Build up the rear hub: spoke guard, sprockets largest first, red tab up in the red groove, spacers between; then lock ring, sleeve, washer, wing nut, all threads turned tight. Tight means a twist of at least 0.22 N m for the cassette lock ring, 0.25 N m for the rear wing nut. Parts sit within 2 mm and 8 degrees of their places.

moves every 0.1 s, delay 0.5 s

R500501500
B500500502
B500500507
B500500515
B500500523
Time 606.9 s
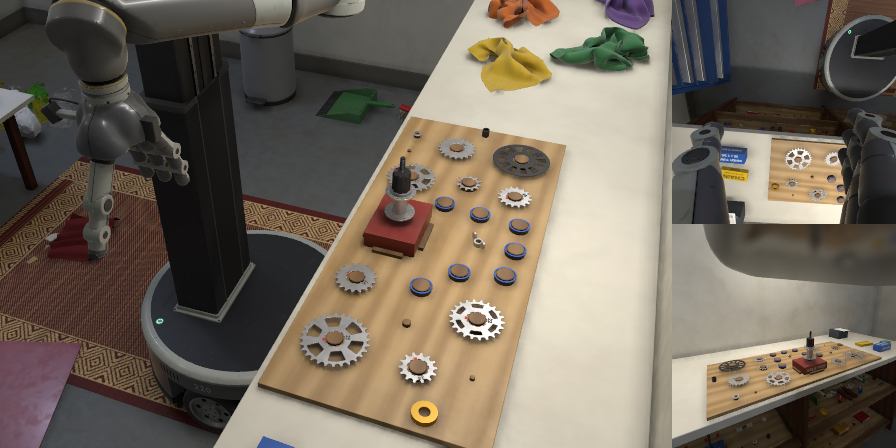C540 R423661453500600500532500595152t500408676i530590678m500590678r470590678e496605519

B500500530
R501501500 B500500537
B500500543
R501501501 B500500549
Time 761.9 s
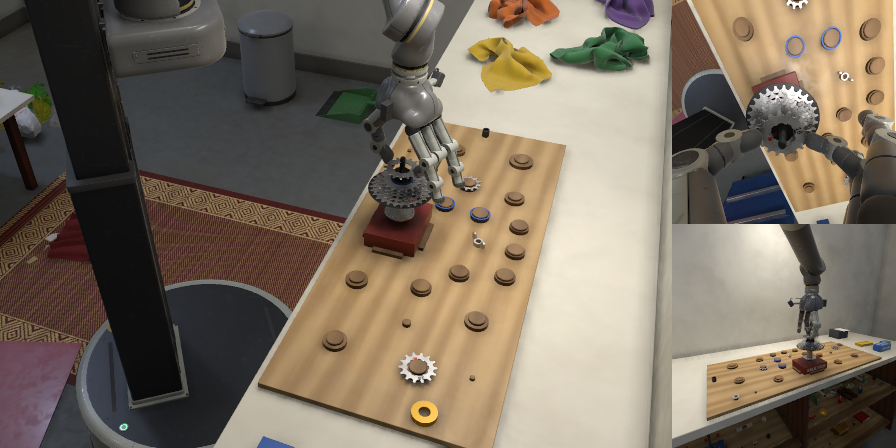C540 R527691520500600499573500432051t500461663i530601673m500536665r470601673e499582606

hold
R500501500
hold
hold
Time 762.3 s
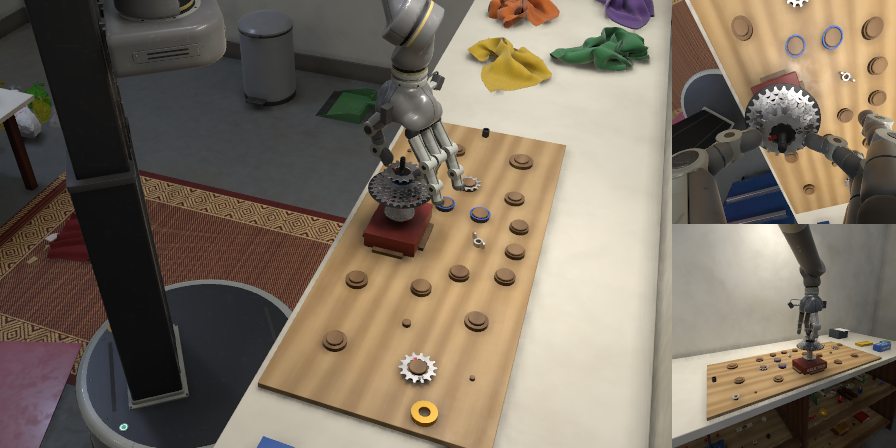C540 R527693520500600499573500432051t500461663i530601673m500536665r470601673e500583606

R500504501
R500507501
R500506500
R500504500
hold
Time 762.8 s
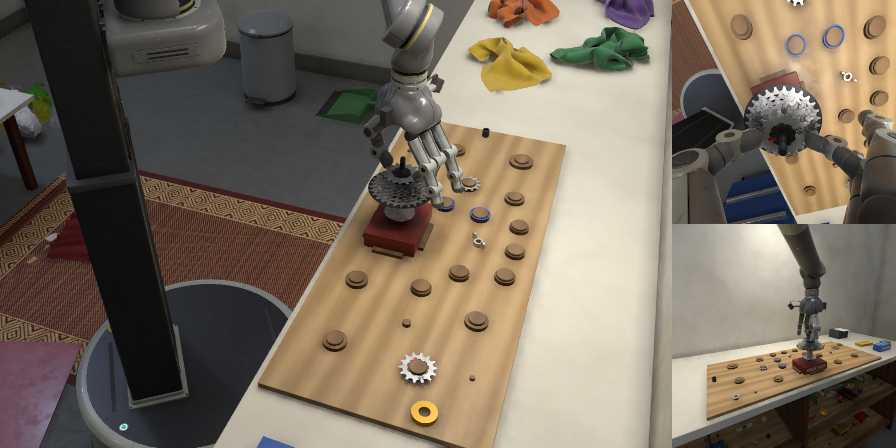C540 R527694520500600499573500432051t500461663i530601673m500536665r470601673e500584605

hold
hold
Ri500502499m500497499r500502499
R500500501t500500502i500511494m500501502r500511494
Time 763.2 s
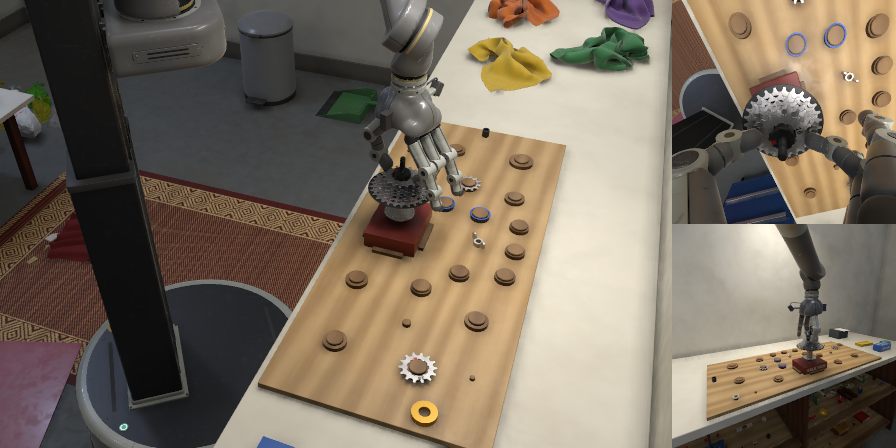C540 R527696519500600499573500432051t500461663i530601673m500536665r470601673e500585605

R500498501t500496506i500516490m500505506r500519488
R500495501t500494506i500516489m500507506r500521485
R500490500i500514489m500506505r500512490
R500487500501500500500i500510492m500502502r500506494e498491500
R500491500r500505496
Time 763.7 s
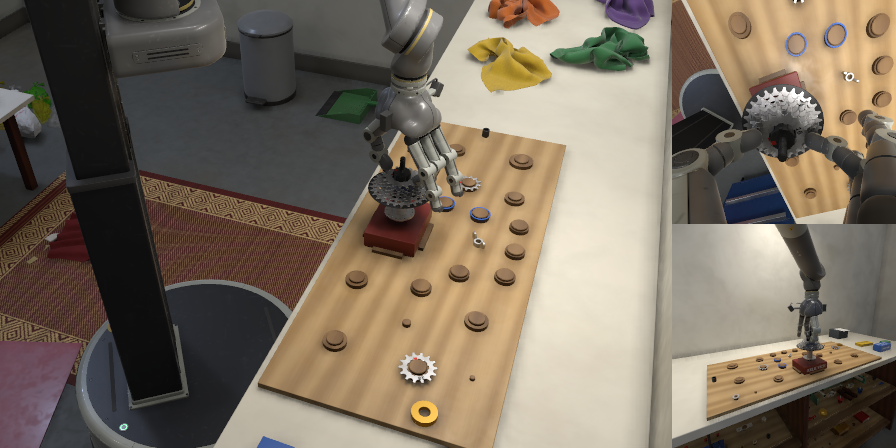C540 R527696520500600499573500432051t500461663i530601673m500536665r470602673e500585605

Rr500505496
Ri500501499
Rr500504496
R501500501t500503497m500496494r500502498
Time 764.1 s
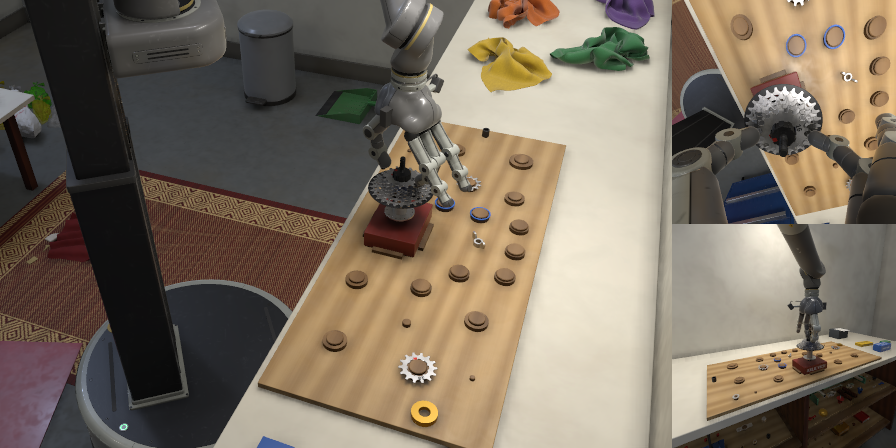C540 R527692520500600500573500432063t500456669i530620661m500543672r470620661e499582605

R505496504500504500500t500509491m500488488
R510495508500509500500t500510493m500498500
R516504514499510500500t500504498i500496503m500497501r500496503
R522516519499510500500t500499499i500501500m500498496r500499500
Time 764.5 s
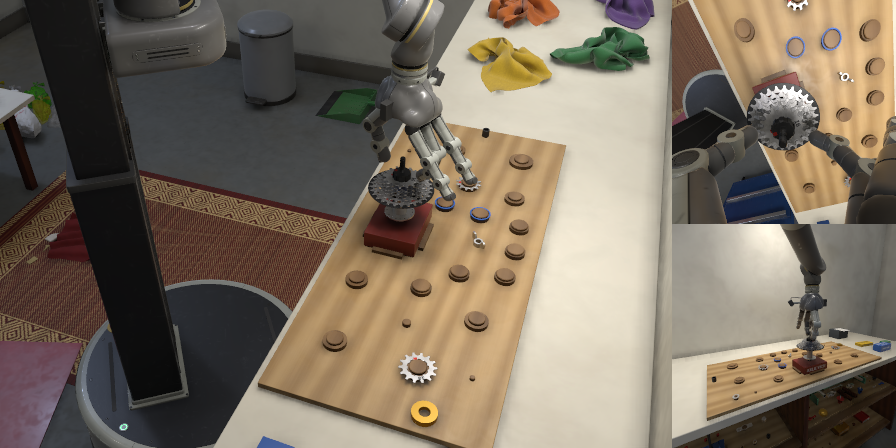C540 R527691520500600500573500432064t500455670i530624657m500542672r470623658e499581605

R527527523500510500500t500503495m500498493r500501499e499529511
R530534524500510500500t500499495m500499493r500503498e500534509
R529538524500510500500t500500496m500499498e499535508
R528541523500510499500t500500499m500497499e500536504
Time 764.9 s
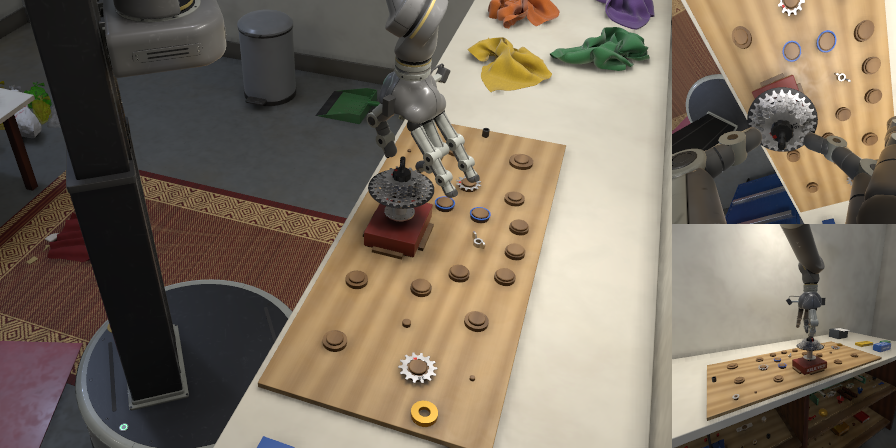C540 R530689522500600500567500425049t500463663i530625657m500536666r470625657e498583608

R523542518500510499500t500501500
R517542514500510499500t500503501
R510536508500507498500t500500501i500499501m500497499r500499501e499529499
R504528503500503498500t500501500i500500501m500500499r500499500
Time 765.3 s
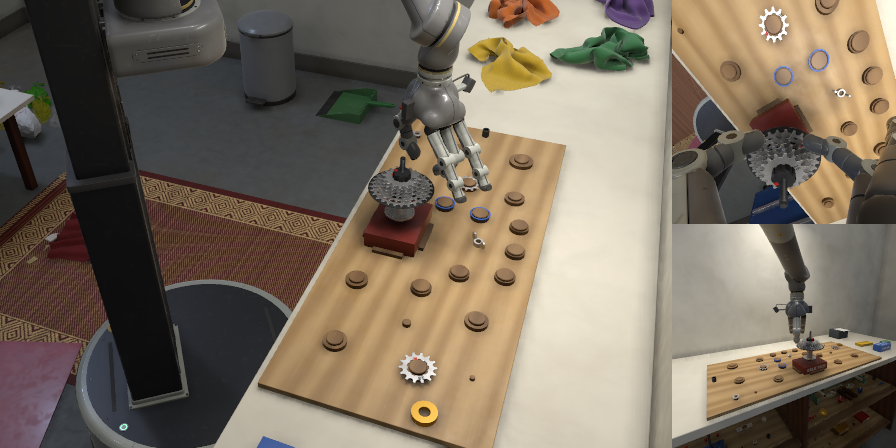C540 R542701532499600500554500416045t500465659i530625657m500534661r470625656e498598612

R501516501t500501500m500501500
Rm500501501r500501499
Rr500505496
Ri500501499r500505496
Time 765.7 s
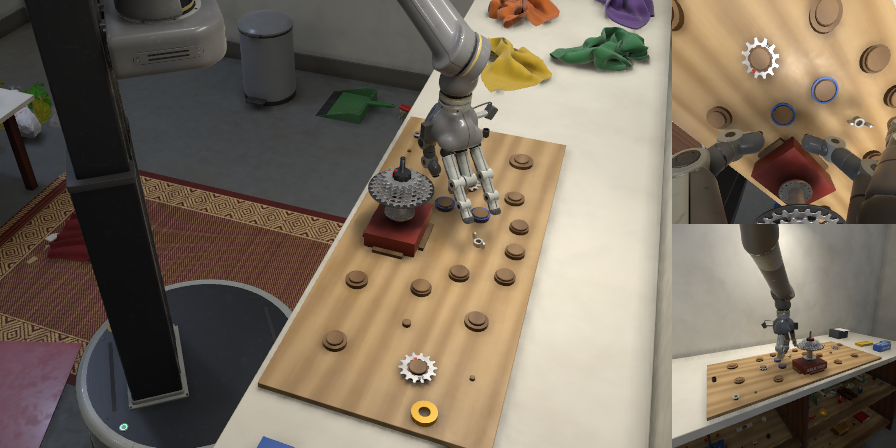C540 R551719539499600500541501409042t500466658i530625657m500531660r470625657e498612612

R500501500
R500506500500501500500
R500511500
R500511500
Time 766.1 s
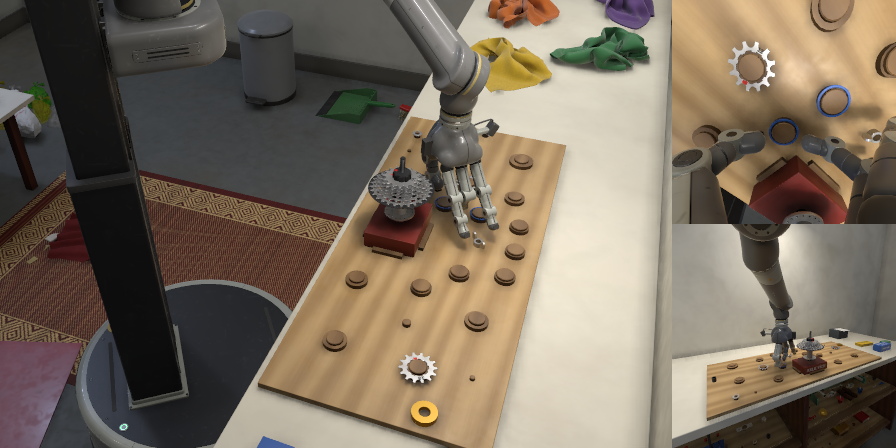C540 R552725540500600500539500408041t500466658i530624658m500531660r470621661e498615611

R500508500
hold
hold
R500501501
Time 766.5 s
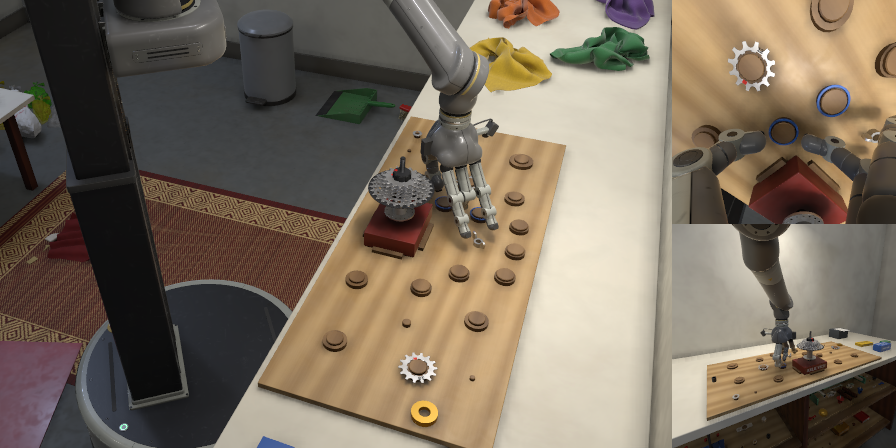C540 R552726540500600500539500408041t500467658i530624658m500531661r470624658e498616611

hold
Rt500505500m500495500
Rt500506500
Rm500494500
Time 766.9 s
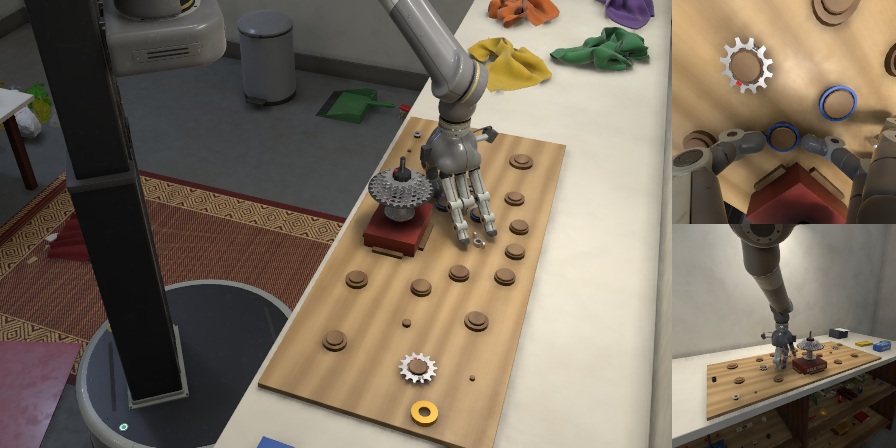C540 R552729539500600500539500408041t500467658i530623658m500531661r470623658e498617611

Rt500499499m500499499
Rt500500499i500500499m500496498r500500499
R500502500t500501498i500497502m500494497r500497502
Rt500503499i500496504r500496504
Ri500497502r500497502
R500500500i500499501m500496499r500499501
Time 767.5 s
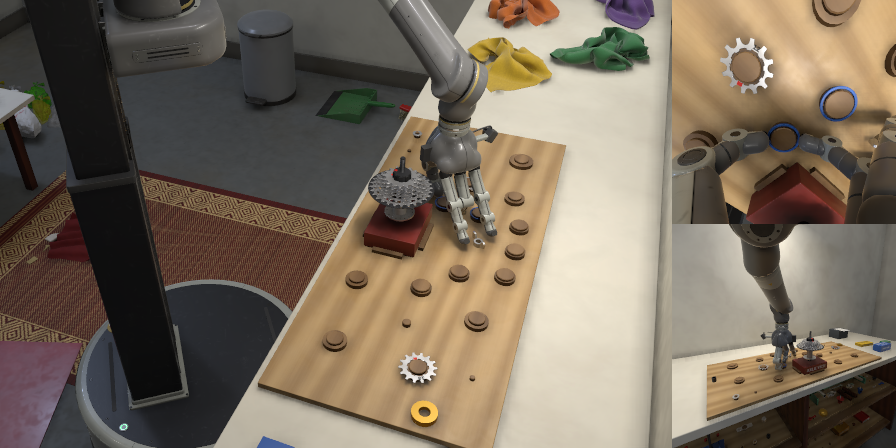C540 R552728540500600500539500408034t500471658i530623658m500528661r470623658e498617611

R500499500
R500498501t500504499i500496503r500496503
R500495501i500498501r500498501
R500491500
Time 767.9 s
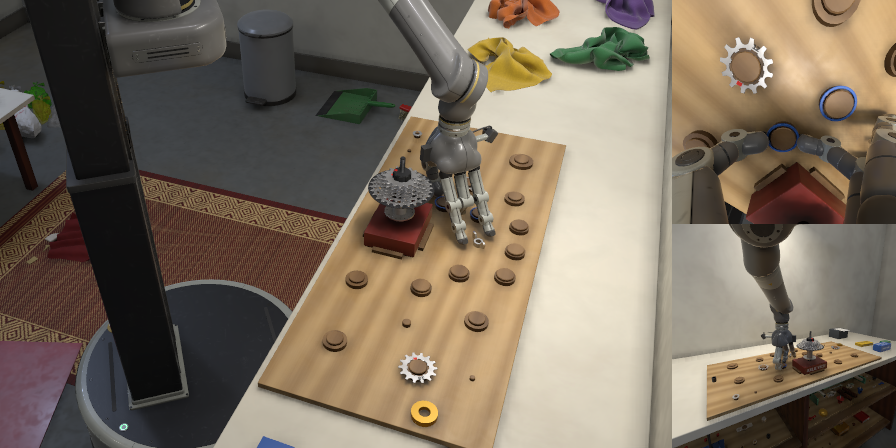C540 R552729539500600500539500408033t500470658i530618663m500526659r470617663e498617611

R499482499i500499501m500495499r500499501
R499471499i500495503r500496503e497481507
R495461496e497474507
R491456493i500499500m500495498r500500499
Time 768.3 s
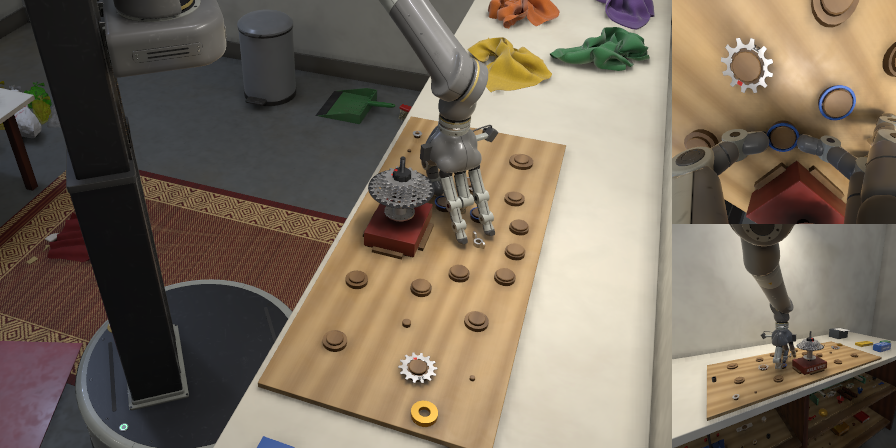C540 R552727540500600500539500408032t500470658i530615665m500526660r470615665e498616611

R487454489i500498501r500500499
R482455486r500499500e497465501
R478458482r500497502e497469500
R475462480
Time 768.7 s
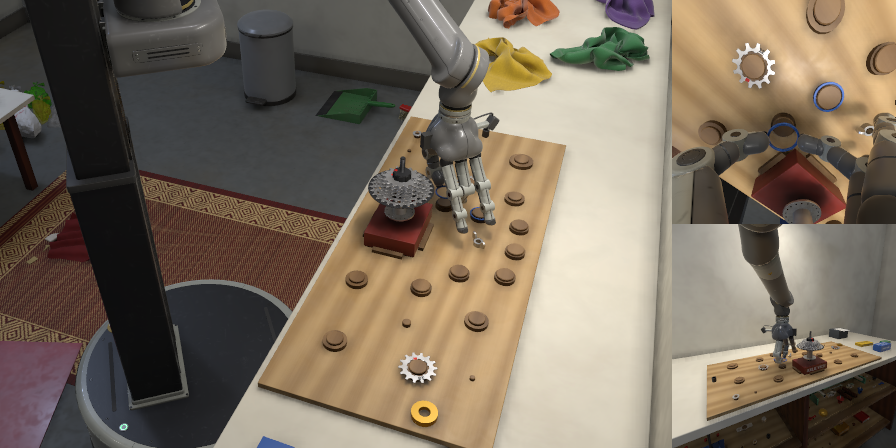C540 R551717539501600500539500408032t500471658i530612667m500526661r470613667e497608613

R473467478500500501500
R473473478
R476484481
R480497485
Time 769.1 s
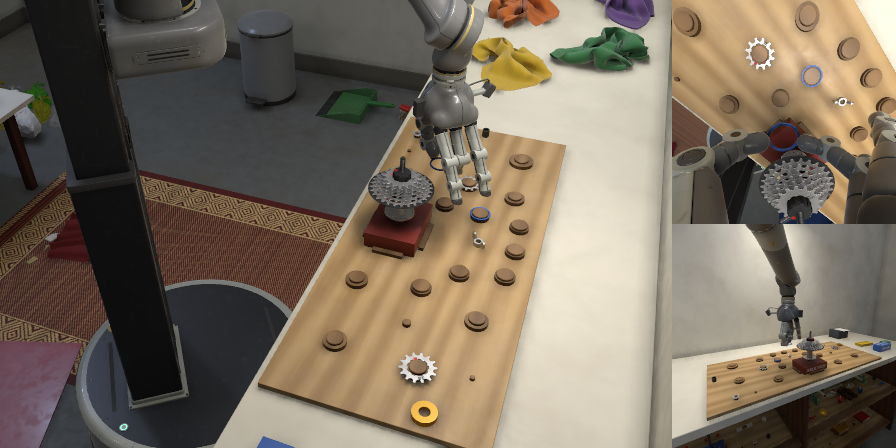C540 R544696534501600500539499408032t500471658i530609669m500526661r470611667e496593614

R486512489e506506494
R492522493e507516496
R496525497
R499522499
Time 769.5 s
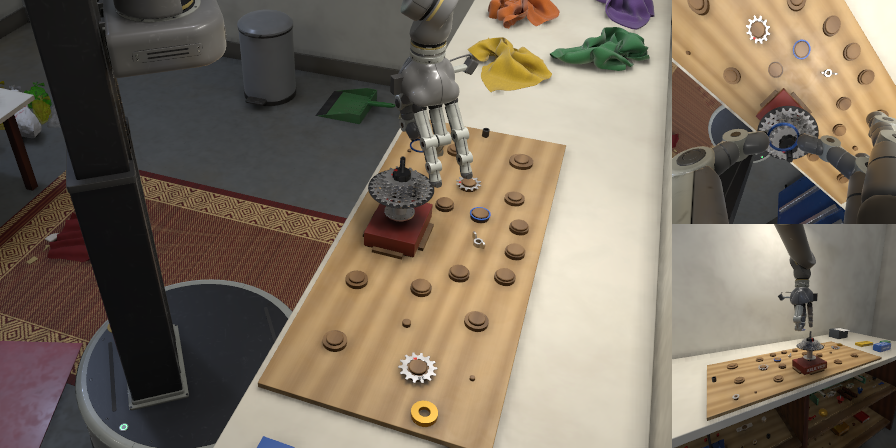C540 R532682524501600500539499408032t500471658i530609669m500526661r470609669e496581610

R500514500
hold
R500501501
hold
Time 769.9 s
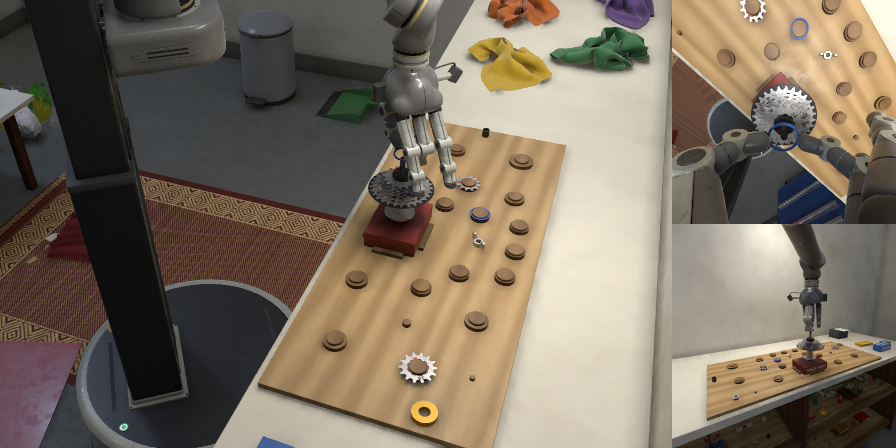C540 R527688520500600500539500408032t500471658i530609669m500526661r470609669e499585608

hold
R499502501497500501500
R499502501495500501500
R499502501
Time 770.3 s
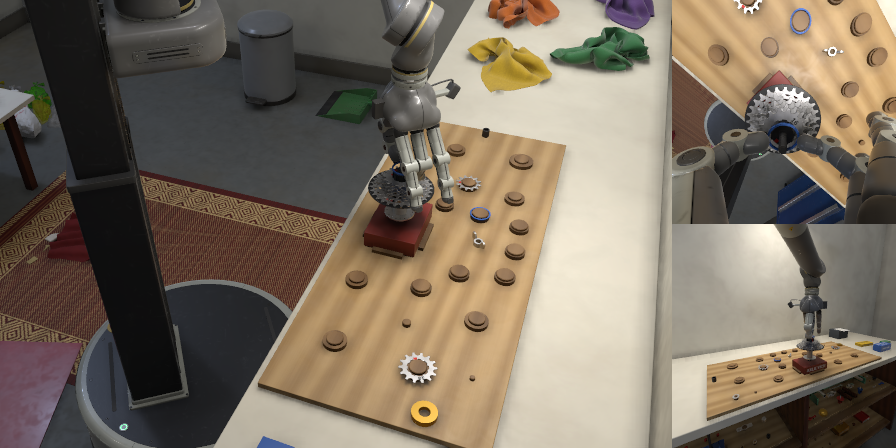C540 R527693520500600500539500408032t500471658i530609669m500526661r470609669e499588608

R500503501
R500504500
R500505500
R500506501
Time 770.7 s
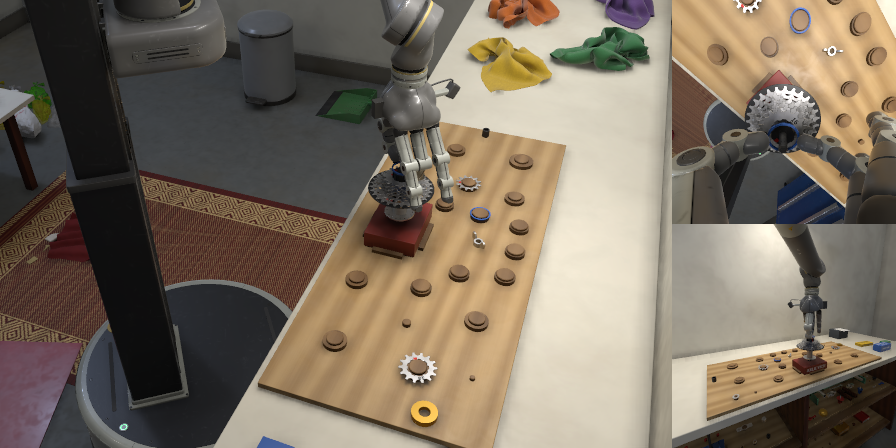C540 R527693520499600497539498408032t500471658i530608669m500526661r470609669e498589610

R500506501
R500505501
Rm500494497r500499501
Ri500498501r500498501
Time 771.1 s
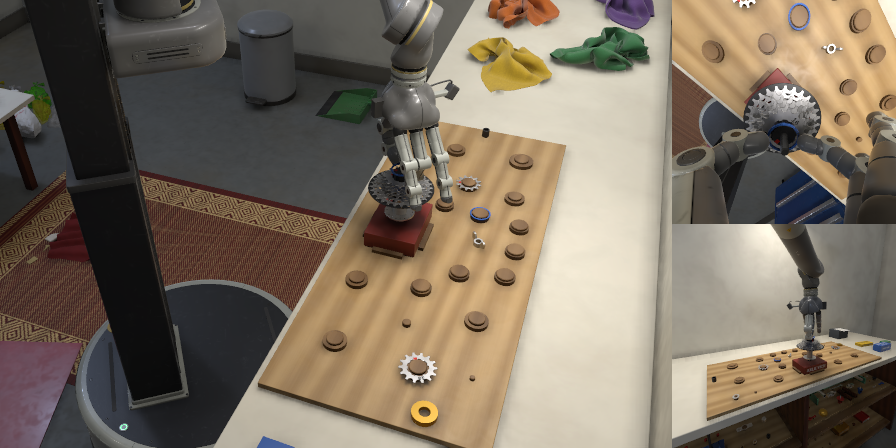C540 R527694520499600495539496408032t500471658i530608669m500526661r470609669e498590611

Ri500497502m500493497r500497502
Rt500504498i500495503r500495502
R500503500i500494503m500491496r500494503
R500505500t500505498i500493504m500490496r500493504
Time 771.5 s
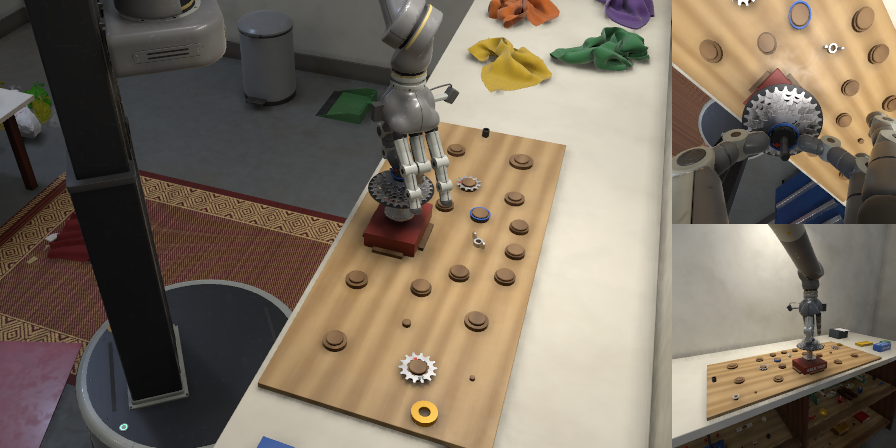C540 R527696520499600495539496408032t500471658i530608669m500526661r470609669e498591611

R500505501i500493503r500494503
R500504501i500494503r500494503
hold
hold
Rt500504499i500499501m500492497
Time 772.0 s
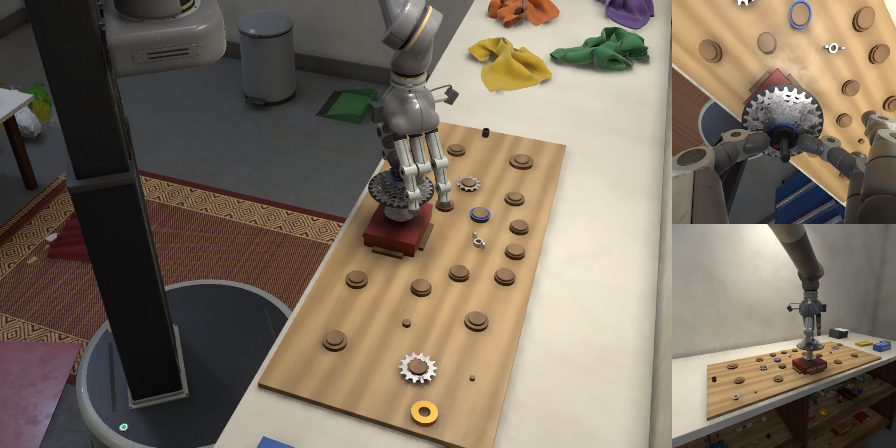C540 R527697520499600495539496408032t500471658i530602673m500526660r470602672e498592610

R500501501t500501499i500501500m500497499r500501500
R500500501t500499500m500501500
R500499500t500497500i500501499m500502500
R500495500t500496500m500504500
R500490500500499500500t500495500m500505500
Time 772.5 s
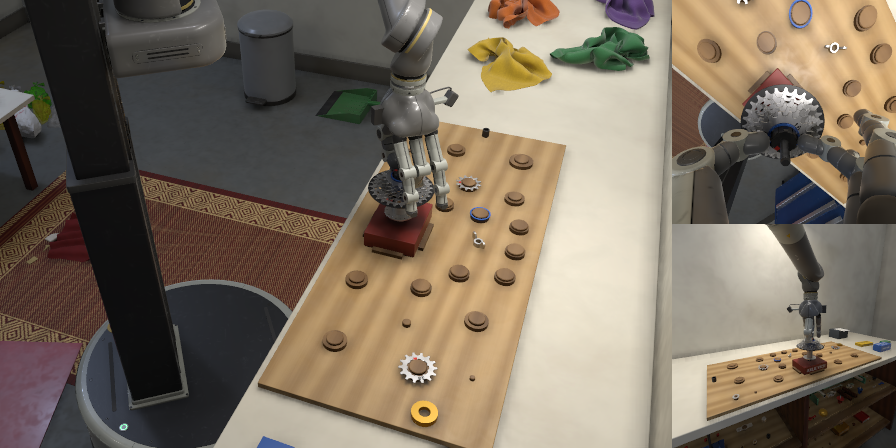C540 R527697520499600495539496408032t500471658i530596675m500526660r470596675e498592610

R500480498500498500500t500491504i500514493m500509504r500513492e498488499
R500471494500496500500t500493504i500517490r500517490
R501472486500495500500i500516490r500522486
R501479478501496500500i500514490r500516489
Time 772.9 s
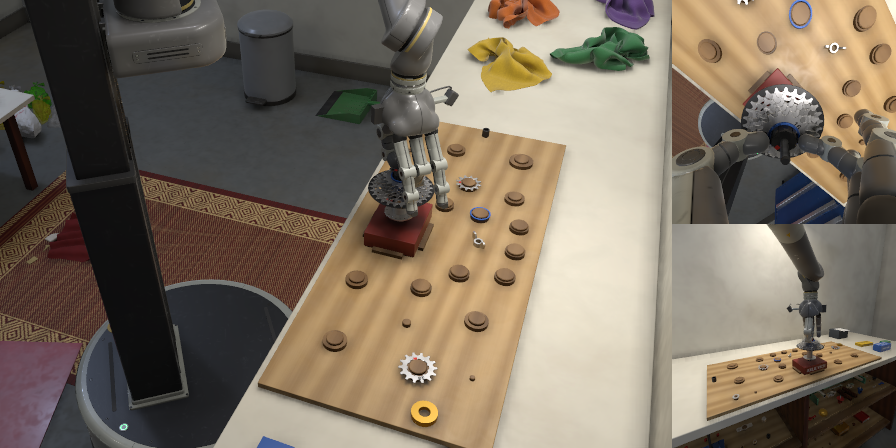C540 R527696520499600495539496408036t500469658i530597675m500528661r470598675e498591610

R501491468501496501500t500499501i500512491m500501500r500510492
R501501460501495501500i500509493r500505495e520499462
R501511455501495500500
R501517453500496500500i500502498r500505496
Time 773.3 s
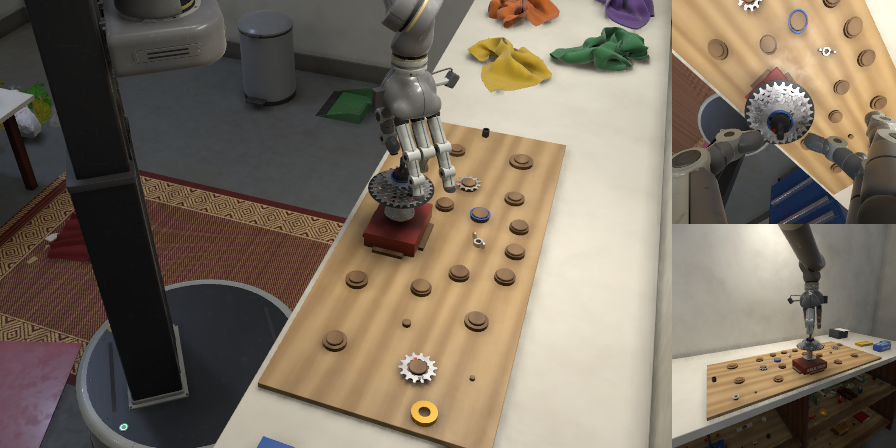C540 R527685517500600495544496410051t500462661i530612667m500536664r470613666e498583608

R501519452500496500500r500503497
R501520452500495499500i500501499r500503497e515514455
R501520453500495499500r500505496e512516456
R501520453500496499500r500503497e510518453
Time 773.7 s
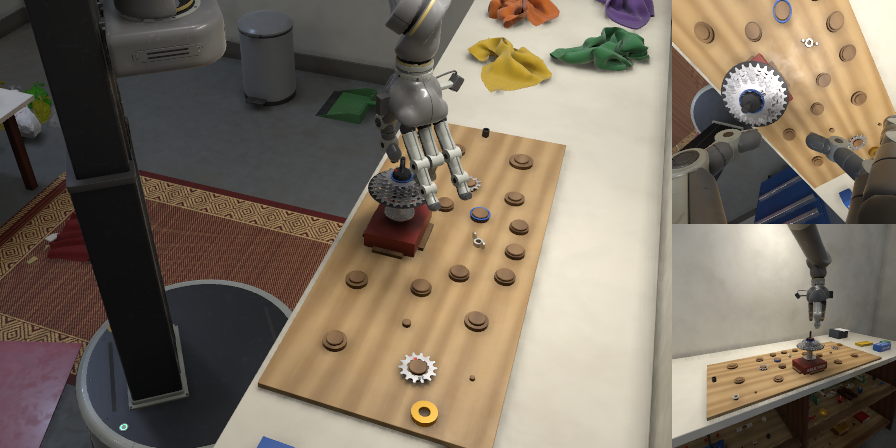C540 R527684500499600497550498414053t500461662i530623658m500537664r470620661e506582592

R502520453500496499500
R501521453500496499500r500505496
R501520453499496499500r500505496
R502521454499495499500e498521454
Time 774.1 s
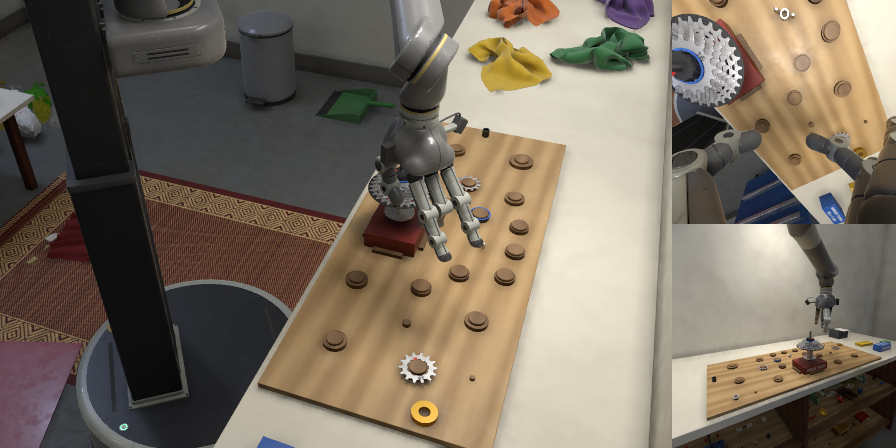C540 R527692478499600498556499417053t500461662i530625657m500537664r470619662e513588571

R502524456499495499500e495523455
R502526459499496499500
R502530466499496499500
R502532476499496499500e489527465
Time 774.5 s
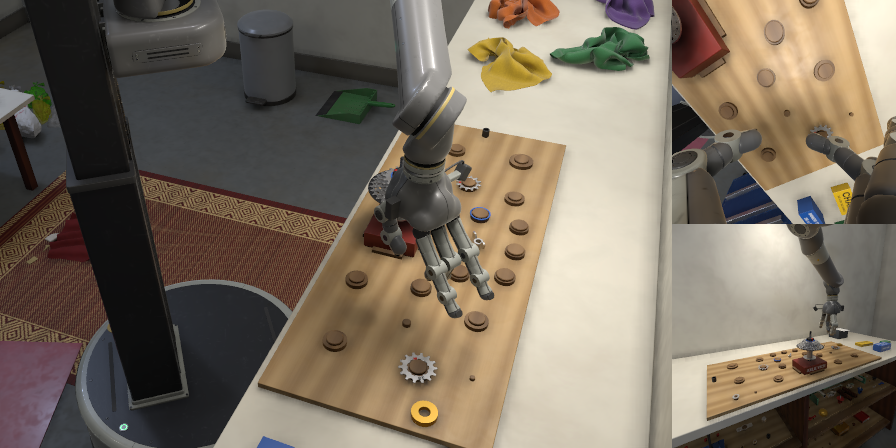C540 R528701457499600499562500421053t500461662i530625657m500537664r470622660e515595548

R503530490499497499500e491527476
R503525498499498499500
R501515501
R501503501
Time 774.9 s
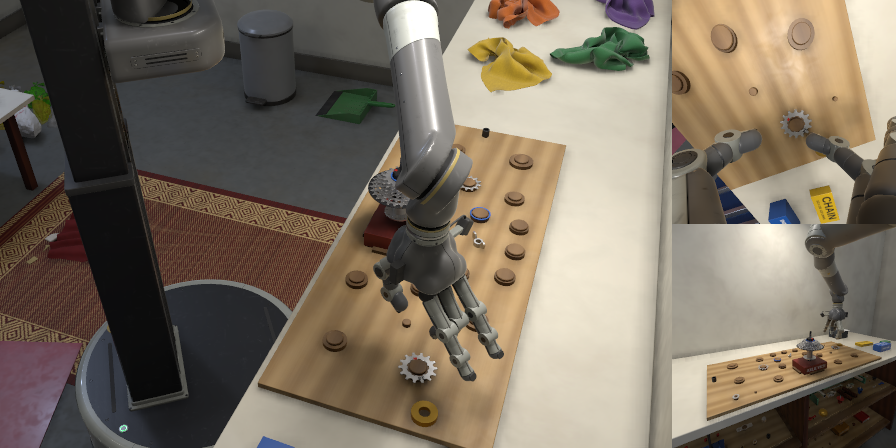C540 R528713437500600501567501426053t500461662i530625657m500537664r470625657e511605529

R501501503
hold
hold
hold
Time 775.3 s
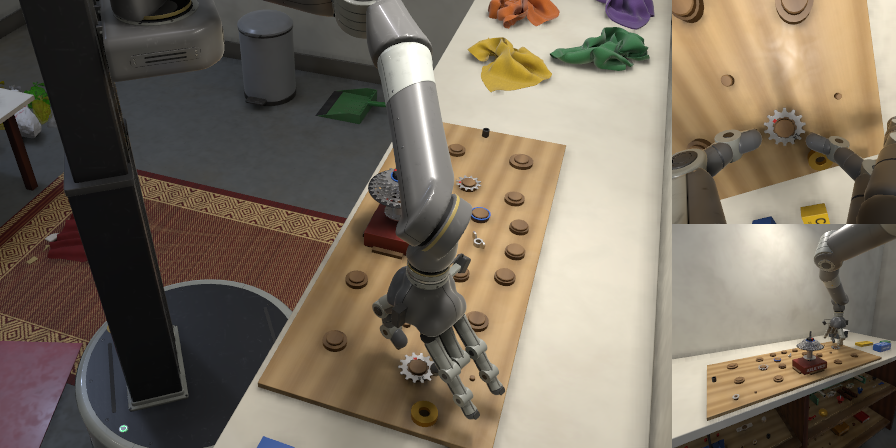C540 R528723433500600501570501428053t500461662i530625657m500537664r470625657e509613524

R501505501
R501509502
R501509502
R501506501
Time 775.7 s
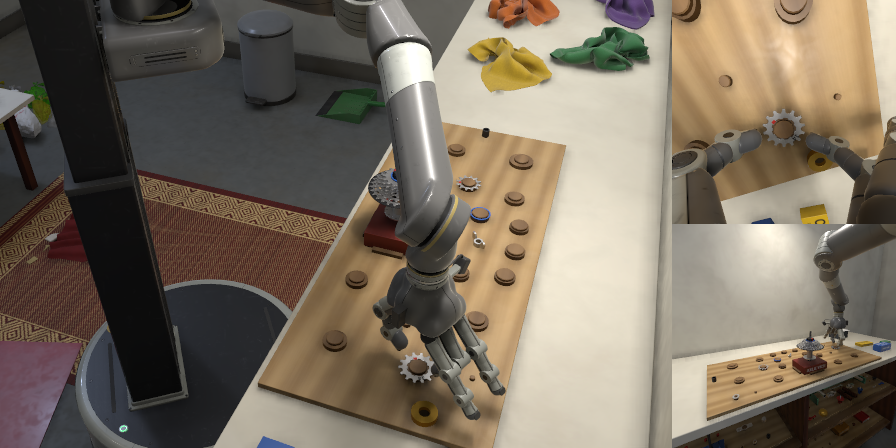C540 R528723433500600500569500428053t500461662i530625657m500537664r470625657e509613524

R501503501
hold
hold
hold
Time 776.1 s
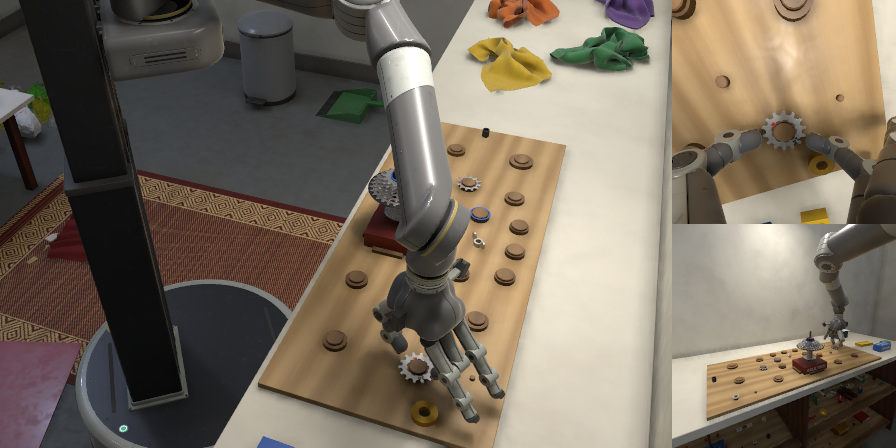C540 R528725433500600500569500428053t500461662i530625657m500537664r470625657e509615524

hold
hold
R501501502
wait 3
R500503502
R499505502
R500506501
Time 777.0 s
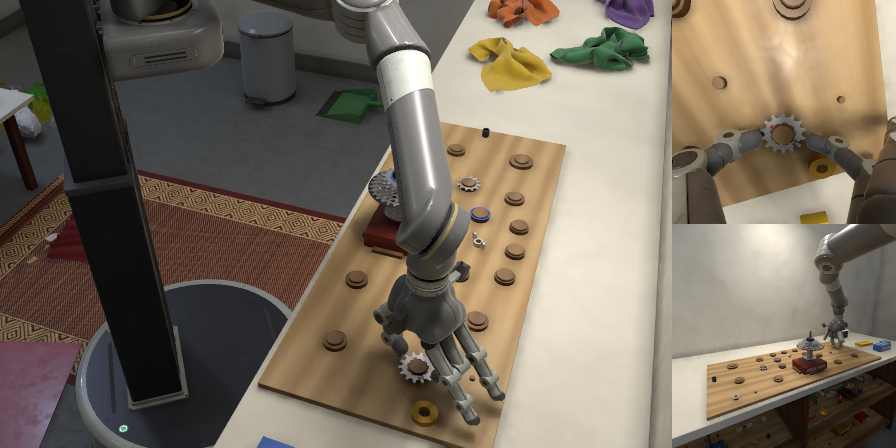C540 R529726433500600500569500428053t500461662i530625657m500537664r470625657e509615523

R500505501
hold
hold
hold
Rt500505496
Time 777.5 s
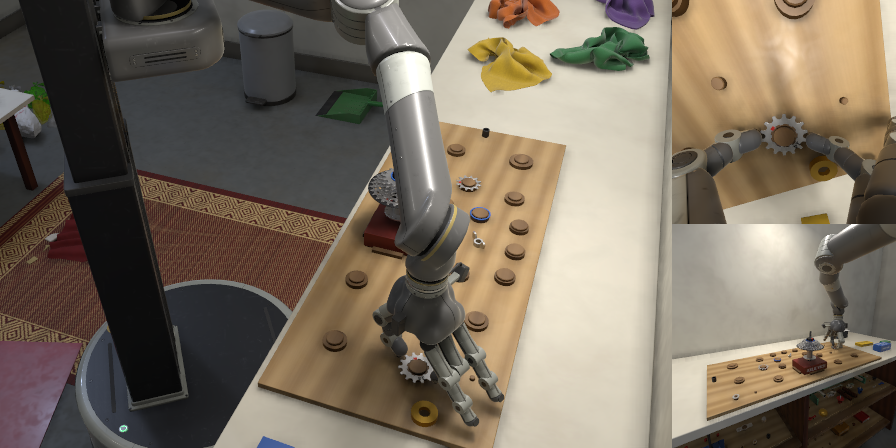C540 R528727433500600500570500428053t500461662i530625657m500537664r470625657e509616523

hold
Rt500501500m500498500
Ri500496503m500494499r500498502
R501502501t500500502i500493506r500493506
Ri500493506m500494498
Rt500502500i500492506m500496498r500492507
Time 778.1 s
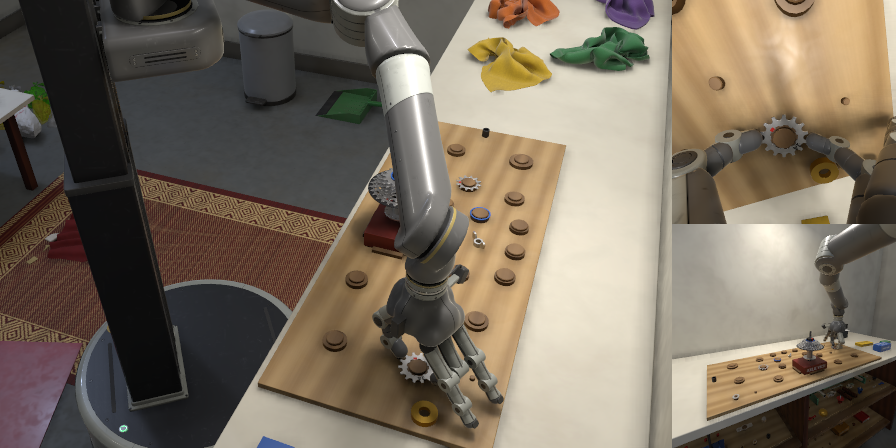C540 R528728433500600500569500428051t500464660i530625657m500538664r470625657e509616523

Ri500492506r500492506
R500502502t500503499i500492506r500492506
Rt500502500i500492505
R501501502t500502499i500492505m500497499r500495503
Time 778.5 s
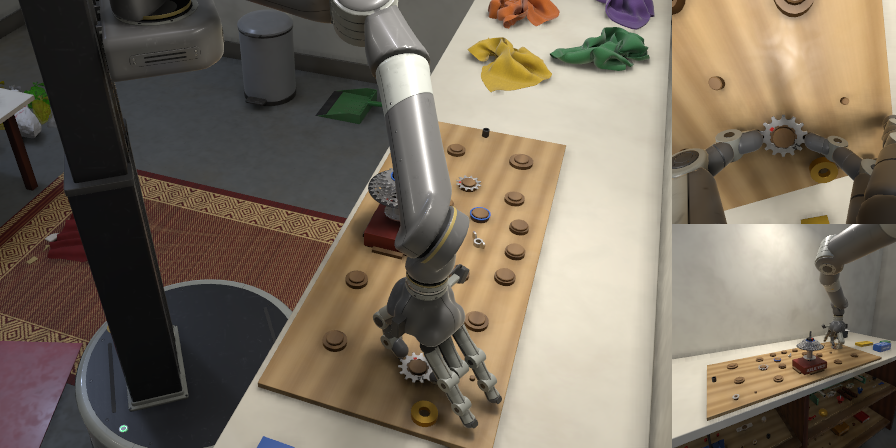C540 R528728433500600500570500428049t500463661i530619661m500535664r470620661e509616523

R501499502t500502499i500494504
R501497501i500493504m500496498r500497502
R500494501r500496503
R500488506499497500500i500497501r500495503
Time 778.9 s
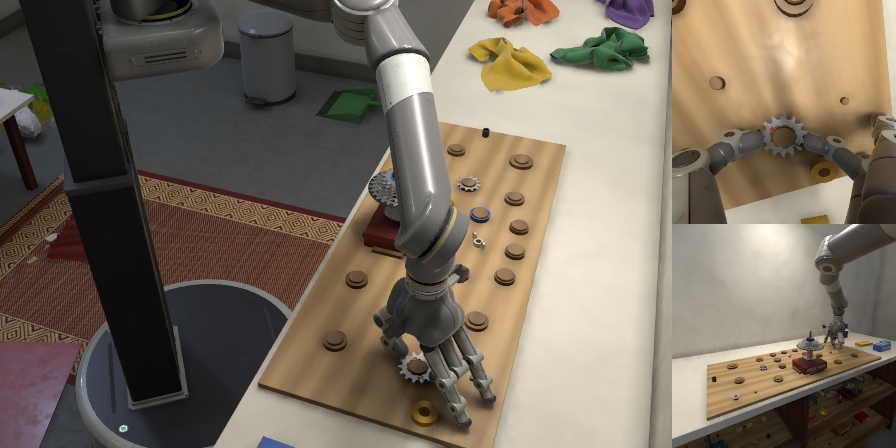C540 R528728433500600500570500428047t500463660i530610668m500534663r470611668e509616523

R500480516499491500500i500498501r500498501e505484510
R501475528500487501500e508479520
R501473538500487501500t500503498r500500499e509475527
R500474544500487501500e507470534
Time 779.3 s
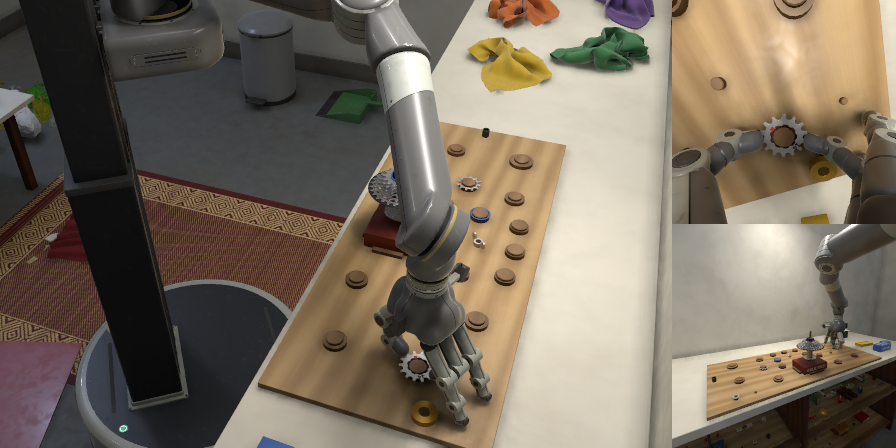C540 R528726433500600500569500428047t500463660i530602673m500534662r470608670e509615523

R500472546500486501500r500497501e505468532
R499475549501486501500r500496502e502471532
R500475548501486501500e499470532
R499476548501487501500e496471532
